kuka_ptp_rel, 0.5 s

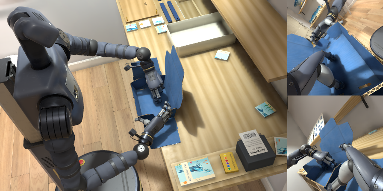R joints -9 14 -20 99 112 -35 -33, 416 14 855, -2 99 -16, 94 7 32, 96, tips 15 -36 106, 21 130 107, 4 130 108, -12 132 104, -31 125 83. L joints 24 41 -37 102 72 -67 -57, 466 154 797, 15 0 -99, -6 100 -1, 84, tips 15 3 125, 23 -96 125, 6 -96 125, -10 -40 65, -21 -40 58. Torso joints 701. Base. Camera 350 -925 2030, 3 66 -75, 97 -19 -13

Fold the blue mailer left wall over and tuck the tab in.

R: PTP_REL {A1 0.38, A2 -0.22, A3 -0.10, A4 -0.85, A5 0.12, A6 0.00, A7 0.42}
R: SET_thumb({thumb_x -0.5, thumb_y 7.8, thumb_z 6.0})
R: SET_index({index_x -0.3, index_y -2.6, index_z 2.2})
R: SET_middle({middle_x 0.1, middle_y -1.7, middle_z 0.7})
R: SET_ring({ring_x 3.0, ring_y -5.4, ring_z 4.5})
R: SET_little({little_x 1.2, little_y -5.0, little_z 6.0})
L: PTP_REL {A1 -0.52, A2 -0.57, A3 -0.57, A4 -2.34, A5 0.14, A6 0.70, A7 -1.74}
L: GRIP(96.0)
L: SET_thumb({thumb_x -0.4, thumb_y 8.4, thumb_z -1.3})
L: SET_index({index_x 0.5, index_y -6.7, index_z 0.0})
L: SET_middle({middle_x 0.0, middle_y -8.0, middle_z 0.0})
L: SET_ring({ring_x 0.0, ring_y 0.5, ring_z 0.9})
L: SET_little({little_x -0.2, little_y 0.0, little_z 0.9})
